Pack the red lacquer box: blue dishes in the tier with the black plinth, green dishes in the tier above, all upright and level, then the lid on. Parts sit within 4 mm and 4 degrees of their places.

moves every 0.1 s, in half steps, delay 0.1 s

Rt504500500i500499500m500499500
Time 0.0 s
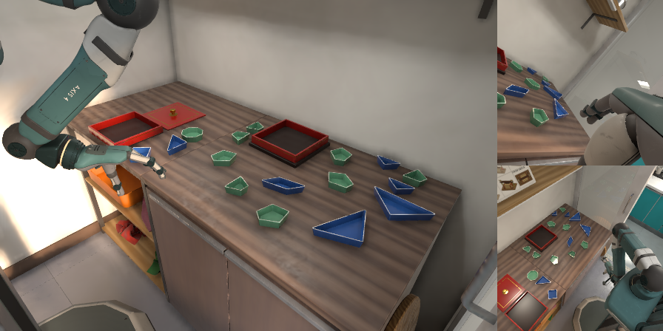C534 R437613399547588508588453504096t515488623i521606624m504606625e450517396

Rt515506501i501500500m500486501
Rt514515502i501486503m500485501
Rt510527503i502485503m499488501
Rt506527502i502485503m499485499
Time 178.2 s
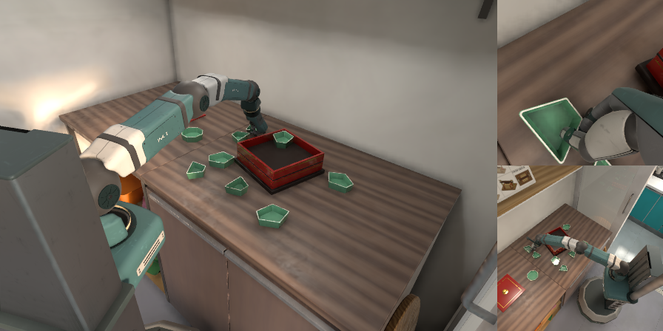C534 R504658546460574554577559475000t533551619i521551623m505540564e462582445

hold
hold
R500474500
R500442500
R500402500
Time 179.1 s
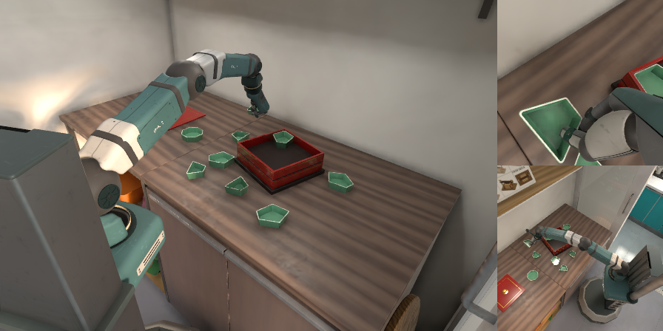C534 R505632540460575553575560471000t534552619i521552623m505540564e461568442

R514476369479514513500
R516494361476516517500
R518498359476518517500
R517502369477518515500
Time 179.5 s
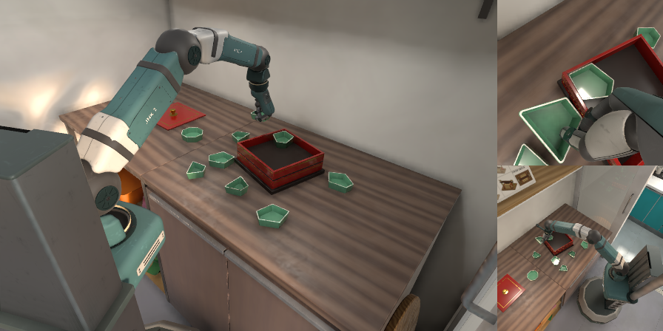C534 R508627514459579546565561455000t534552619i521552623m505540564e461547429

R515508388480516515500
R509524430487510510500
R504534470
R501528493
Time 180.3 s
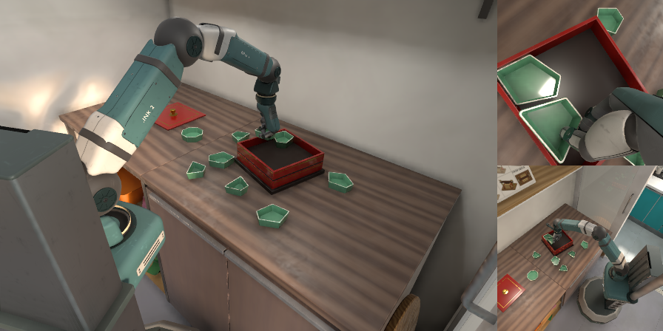C534 R510632494457580541555560442000t534552619i521552623m505540564e463541421

R500514500489512507500t493506498i500495498
R500524500491510505500
R500532500496506502500
R500534500
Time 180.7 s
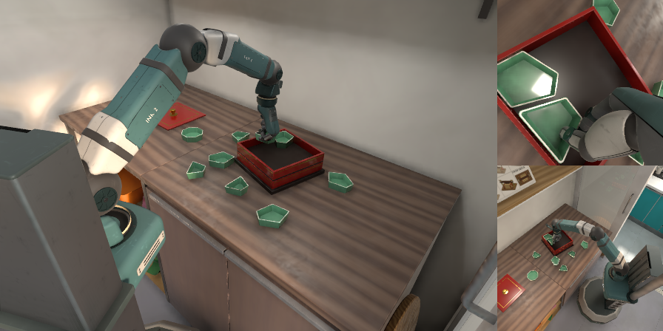C534 R510636494456581540549559436000t534551619i521552623m505540564e465544424

R500532500500500500500
R500526503
R502518507
R502508507
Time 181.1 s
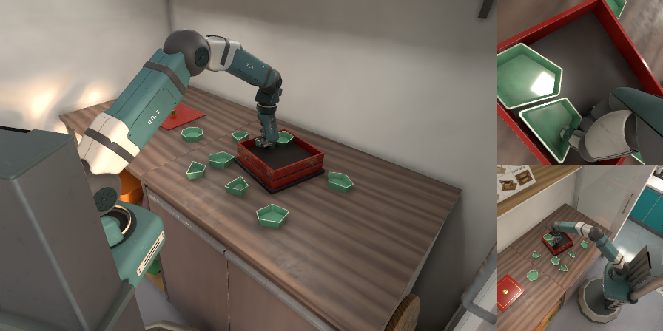C534 R510642494456581540549559435000t534551619i521552623m505540564e466547425

R500502503
hold
hold
Rt502495502i500499500
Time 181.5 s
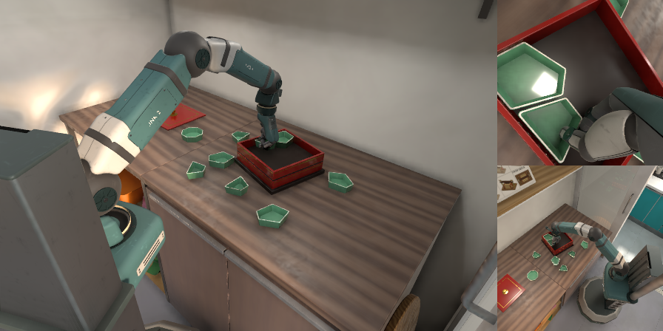C534 R511643495456581540549559435000t534551619i521552623m505540564e466548426

Ri500499500
Rt502495502i500500499
Rt502496501
Rt503498500
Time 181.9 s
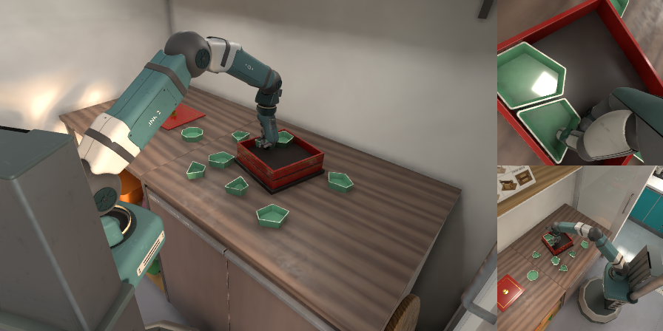C534 R510643495456581540549559435000t537547621i521552622m505540564e466548426

Rt503500499i500500501
Rt503502499
Rt503502499
Rt503501499
Rt503500499
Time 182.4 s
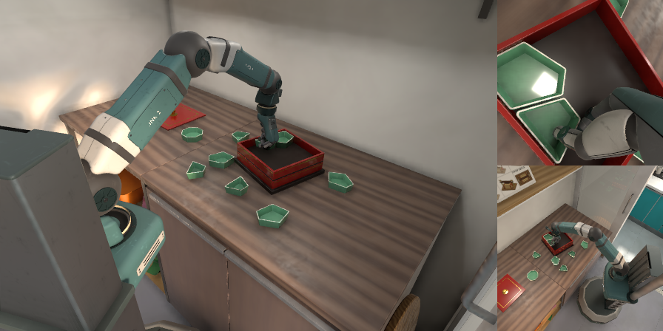C534 R511643495456581540549559435000t542547620i521552623m505540564e466548426

Rt503500499
Rt503500499
R500496500t503500499
R498478499
R501456496
R519440480
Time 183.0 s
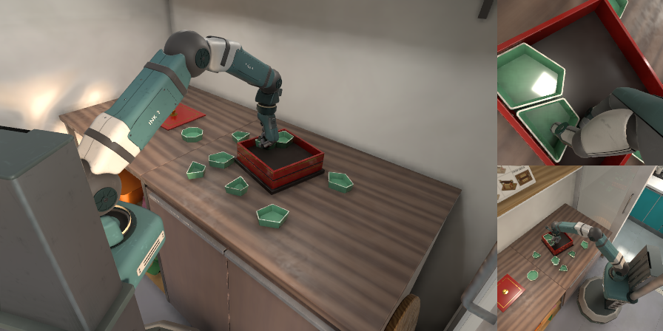C534 R510641495456581540549559435000t547547618i521552623m505540564e466547426

R545438462503498500500t498500501
R573458443t496499502
R591484430504498498500t495498502
R601500425504498498500
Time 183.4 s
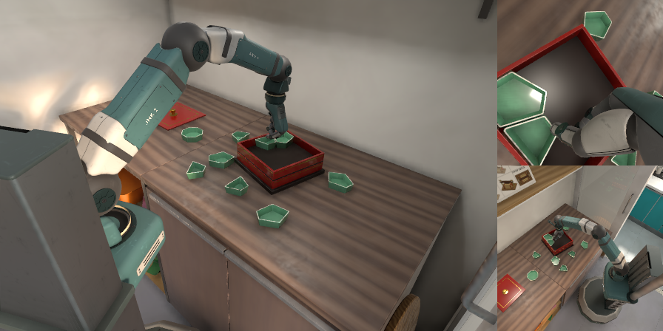C534 R519630488456580541550559437000t545547619i521552623m505540564e468543420

R603500422504498498500
R602502423504496498500t499499500
R602502423504496495500t499500500
R602502423504496495500
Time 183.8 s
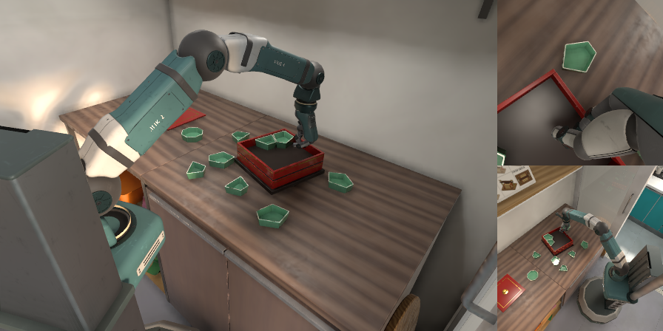C534 R538629474457580542551560439000t542545621i521552623m505540564e478546413

R601504425504496495500
R594520430503496497500
R583540437503496497500
R553566461
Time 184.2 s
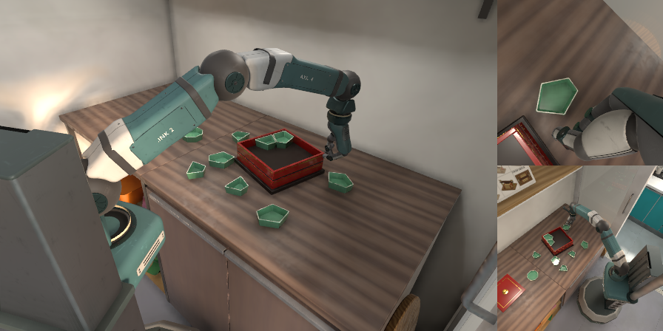C534 R561631456457580543555560443000t541545621i521552623m505540564e488555406

R521580484501498498500
R503570500
R500548500
R500522500
